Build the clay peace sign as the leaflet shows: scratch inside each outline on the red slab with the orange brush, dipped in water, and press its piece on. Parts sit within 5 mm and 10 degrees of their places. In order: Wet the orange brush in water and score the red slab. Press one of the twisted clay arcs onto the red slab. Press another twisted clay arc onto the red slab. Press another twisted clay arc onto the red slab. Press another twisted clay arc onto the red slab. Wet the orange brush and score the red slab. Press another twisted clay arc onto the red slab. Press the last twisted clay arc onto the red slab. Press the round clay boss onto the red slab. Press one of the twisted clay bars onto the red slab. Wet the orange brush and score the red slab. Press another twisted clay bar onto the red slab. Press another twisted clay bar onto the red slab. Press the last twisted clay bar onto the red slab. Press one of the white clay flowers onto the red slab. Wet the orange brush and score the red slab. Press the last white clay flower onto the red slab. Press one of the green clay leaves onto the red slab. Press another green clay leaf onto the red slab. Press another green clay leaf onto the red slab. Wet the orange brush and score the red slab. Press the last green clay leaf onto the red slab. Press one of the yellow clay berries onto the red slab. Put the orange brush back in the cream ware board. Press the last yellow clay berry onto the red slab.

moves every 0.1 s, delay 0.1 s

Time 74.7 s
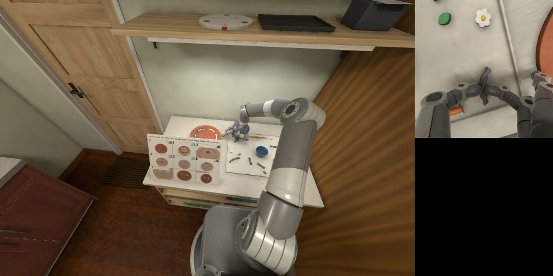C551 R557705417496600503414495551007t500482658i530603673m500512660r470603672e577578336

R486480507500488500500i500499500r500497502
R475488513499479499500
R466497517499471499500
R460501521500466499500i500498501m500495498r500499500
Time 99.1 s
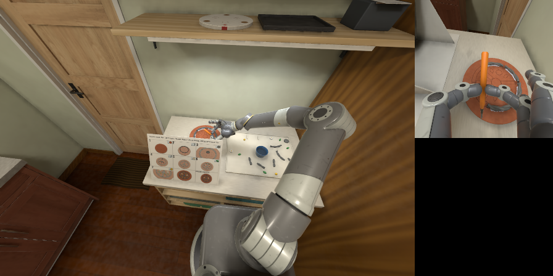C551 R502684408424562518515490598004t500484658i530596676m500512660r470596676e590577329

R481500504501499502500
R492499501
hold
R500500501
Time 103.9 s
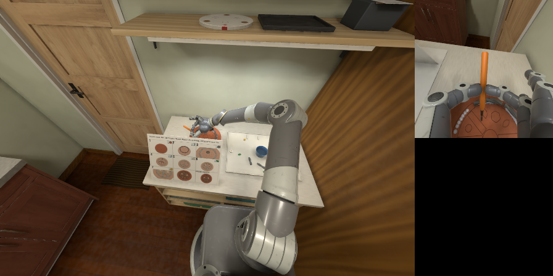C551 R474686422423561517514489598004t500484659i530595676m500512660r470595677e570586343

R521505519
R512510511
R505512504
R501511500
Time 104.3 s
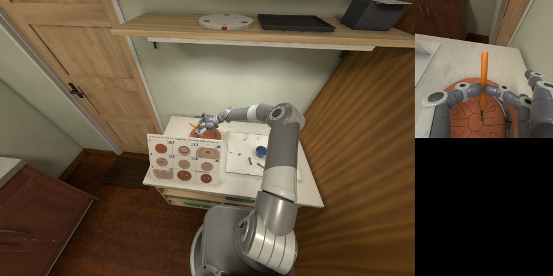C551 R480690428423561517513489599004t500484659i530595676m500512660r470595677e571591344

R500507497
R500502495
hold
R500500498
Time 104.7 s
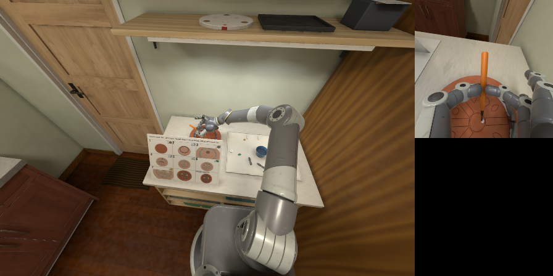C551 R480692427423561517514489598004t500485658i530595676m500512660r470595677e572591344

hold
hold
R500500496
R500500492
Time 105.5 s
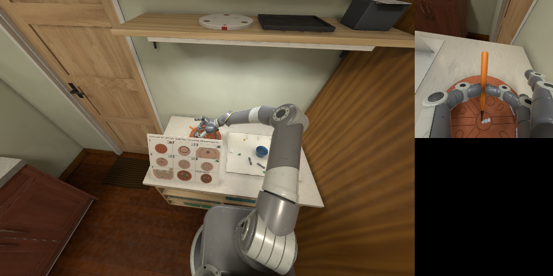C551 R480692422423561517514489598004t500485658i530595676m500512660r470595677e574589343

R500493496
R500487500
R501487509
R501491520
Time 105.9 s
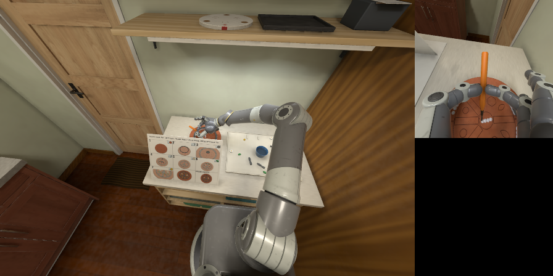C551 R481687423423561518514489598004t500485658i530595676m500512660r470595677e574587342

R501496534
R502499542
R502504536
R502508524
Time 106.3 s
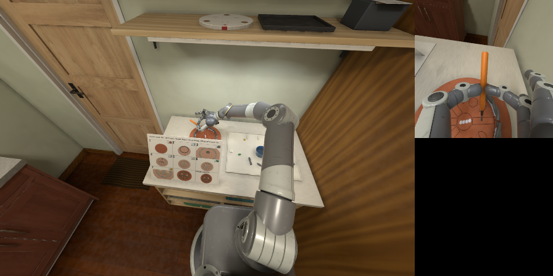C551 R481687438423561517513490599004t500485658i530595676m500512660r470595677e565594347

R501511512
R501513503
R500509496
R500503491
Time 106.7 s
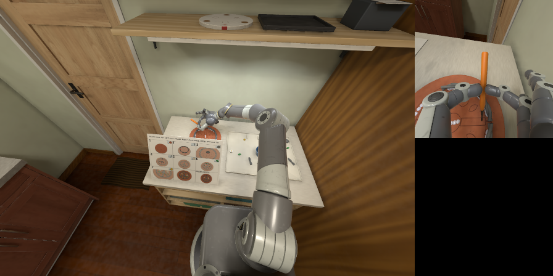C551 R482692440423561517513490599004t500485658i530595676m500512661r470595677e564599349

R500500489
R499500488
R498500488
R499500488
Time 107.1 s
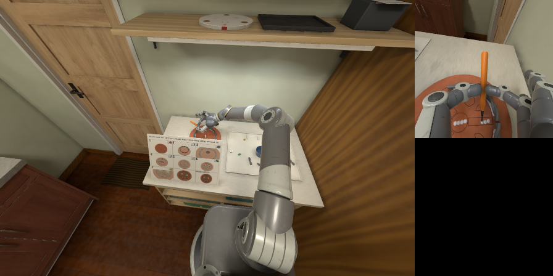C551 R481692436423561518514489598004t500485658i530595676m500512661r470595677e567596347

R499500489
R499499490
R500495494
R501489498
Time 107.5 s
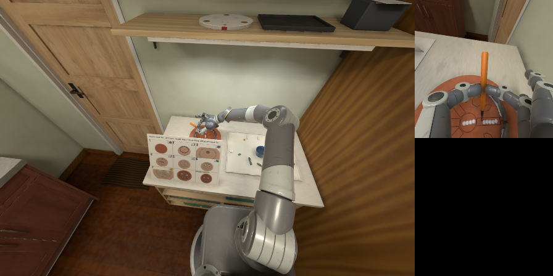C551 R481691432423561518514489598004t500485658i530595676m500512661r470595677e569593346

R502479499
R503473498
R505477497
R505487497
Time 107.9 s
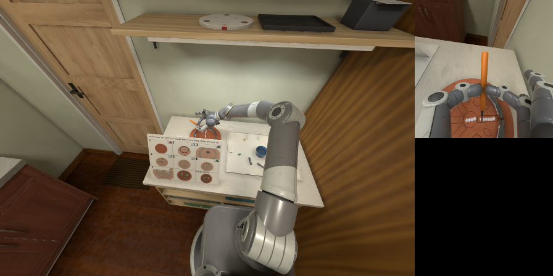C551 R482681431423561518514489598004t500485658i530595676m500512661r470595677e570586343

R504495498
hold
hold
hold
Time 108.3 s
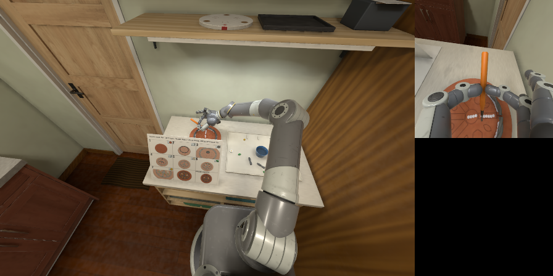C551 R483680430423561518514489598004t500485658i530595676m500512661r470595677e571585342

hold
R503501495
R506503488
R513506478
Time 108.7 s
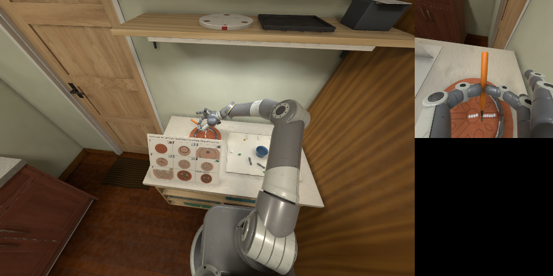C551 R485681428423561517514489598004t500485658i530595676m500512661r470595677e573584341

R518509470
R521510465
R521511465
R515513474
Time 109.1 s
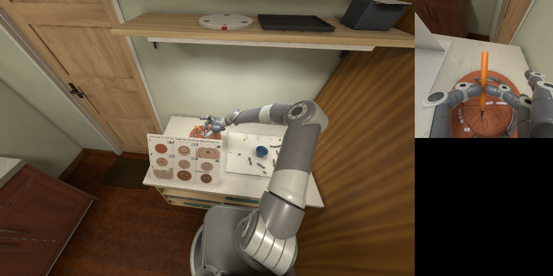C551 R493685414423561518514489598004t500485658i530595676m500512661r470595677e584581334

R508514485
R503515494
R501514498499499500500
R497508497
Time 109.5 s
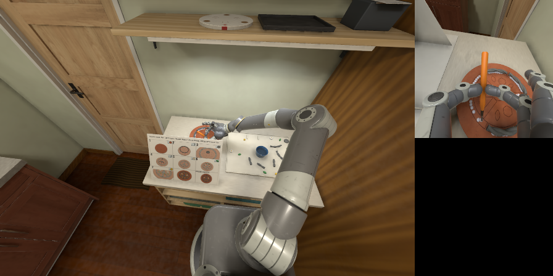C551 R495691409423561517514489599004t500485658i530595676m500512661r470595677e588585334

R493502494
R490500491
R488500491
R487500493
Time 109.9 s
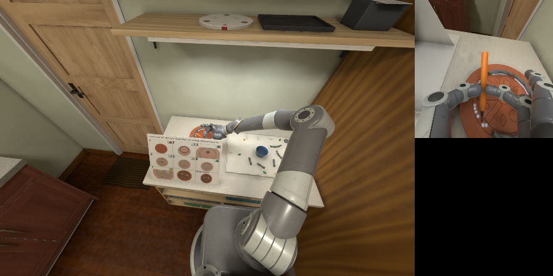C551 R491692406423561517513490599004t500485658i530595676m500512661r470595677e587584334

R486500493
R486500494
R485500495
R486500497
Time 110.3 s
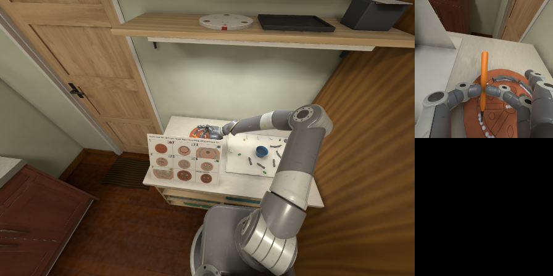C551 R485692404423561517513490599004t500485658i530595676m500512661r470595677e586584335

R489499498
R494493499
R499486500
R504478503
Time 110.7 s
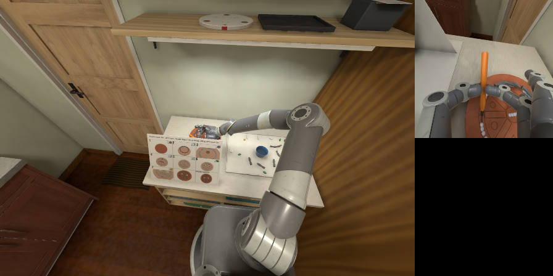C551 R482689403423561517513490599004t500485658i530595676m500512661r470595677e584582335

R508474506
R509479508
R509487508
R505494505
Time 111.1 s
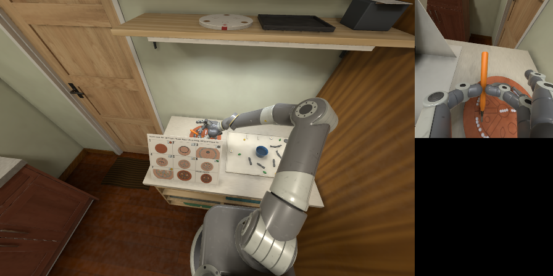C551 R486680406423561517513490599004t500485658i530595676m500512661r470595677e583576332

hold
hold
hold
hold
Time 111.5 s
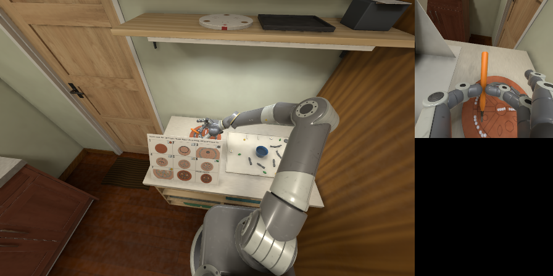C551 R486680407423561517513490599004t500485658i530595676m500512661r470595677e583575332

R506500501500500499500
R514500502500500497500
R526499503500500494500
R536499505499501491500
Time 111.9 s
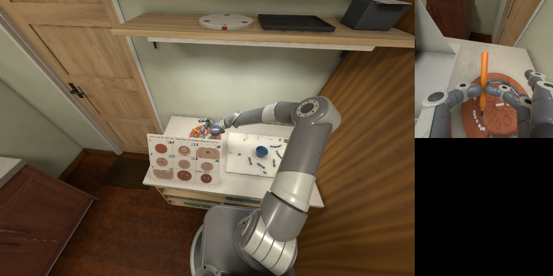C551 R492680407426565517513489599004t500485658i530595676m500512661r470595677e582572330

R546499507499501488500
R551498508499500486500
R554498508498500486500
R554499508497501486500
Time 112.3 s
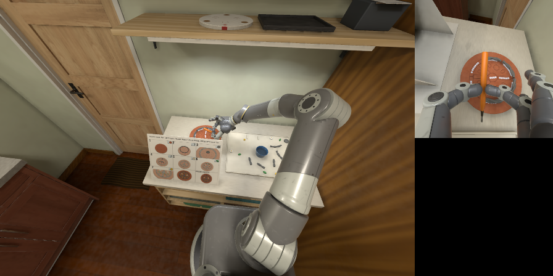C551 R514680410439578516512489599004t500485658i530595676m500512661r470595677e577563326

R554502509497501486500
R554504509498501485500
R554507508498501485500
R553509508497501486500
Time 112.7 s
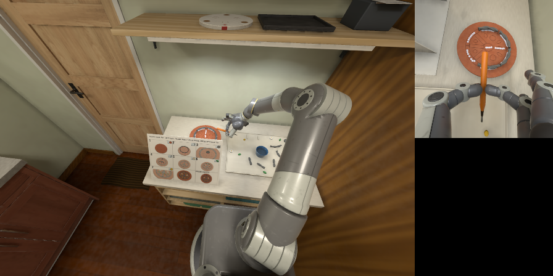C551 R539682414457589514511490599004t500485658i530595676m500512661r470595677e573560326

R553512508497501486500
R552515508497501486500
R551517508497501486500
R550519508497501486500
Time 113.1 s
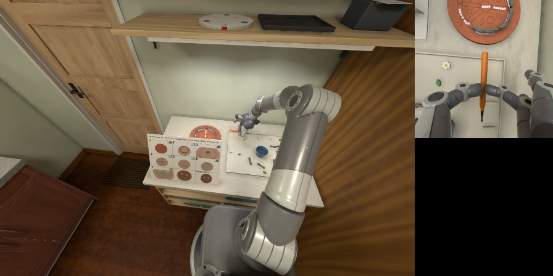C551 R562688417475596510511492599004t500485658i530595676m500512661r470595677e571564330

R551519508497501486500
R550519508497502486500
R545519507498502487500
R537519506498501490500
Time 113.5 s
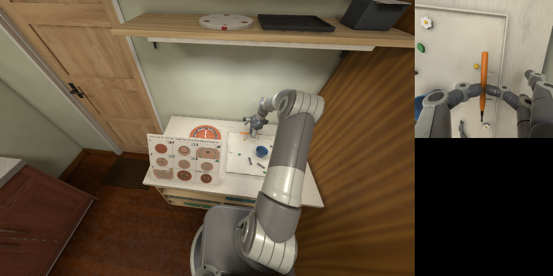C551 R584696420494600506513495599004t500485658i530595676m500512661r470595677e569572336

R523522504499500493500
R510524502
R502520500
R500513500t500509494m500485492
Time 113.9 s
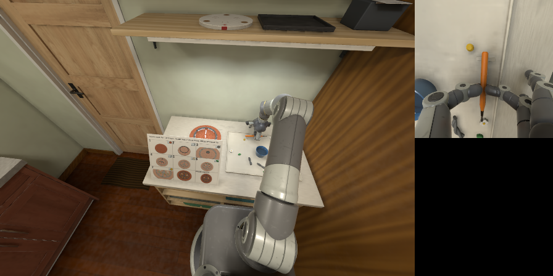C551 R591705421500600505512495599004t500485658i530595676m500512661r470595677e569579340

R499507499t500503498m500495497
Rt500499500m500501500
R499504500t500498500m500502500
Rt500496501m500503501
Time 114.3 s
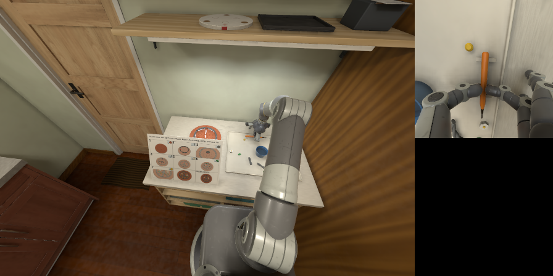C551 R591706421500600505512495599006t500484658i530595676m500513660r470595677e569579340

Rt500495501m500505501
Rt500493500i500515492m500507500r500515492
Rt500495500i500520489r500520488
Rt500498499i500520488m500503499r500521487
